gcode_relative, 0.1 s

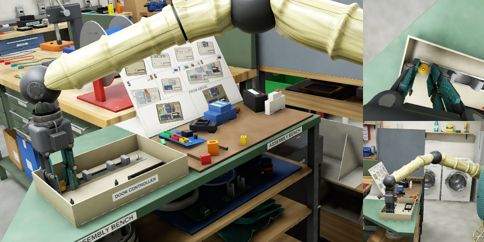R 864 227 36, 0 1 -100, -3 -100 -1, 29. Camera -14 570 487, 72 -60 -35, -66 -74 -10

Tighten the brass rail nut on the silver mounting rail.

G91 G1 X0.3 Y1.3 Z-0.5 A0.1 B-0.2 C4.8 S0.4
